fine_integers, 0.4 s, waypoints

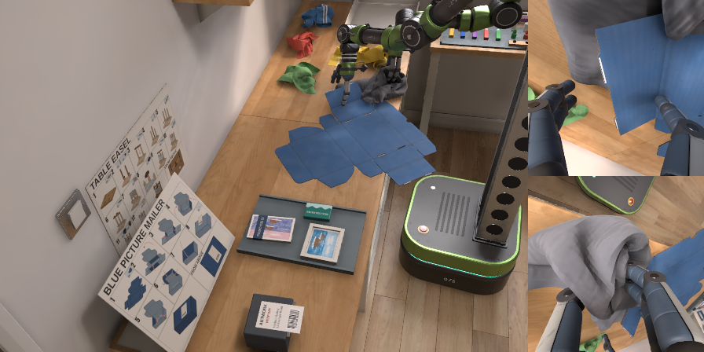R 397 -130 56, -2 39 -92, -48 80 36, 0, tips 0 -12 146, 12 2 146, -12 1 147. L 576 -3 44, 26 -4 -96, -51 84 -17, 112, tips 0 65 145, 12 -64 146, -12 -64 147. Base. Camera 118 1621 1221, 33 -64 -70, -92 -38 -10
39698,-12958,5606,-7524,29091,6073,0,0,-1187,14621,1151,206,14630,-1152,99,14654,57583,-282,4432,-7990,27778,-1583,11172,0,6495,14547,1152,-6378,14625,-1152,-6396,14705,0,0,0

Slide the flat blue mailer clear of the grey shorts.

39703,-12955,5608,-7301,29120,6084,0,0,244,14015,1152,-637,14223,-1151,-818,14241,55998,1282,6713,-9489,27301,-1096,11621,0,6699,14550,1151,-6574,14625,-1152,-6609,14649,74,76,-10
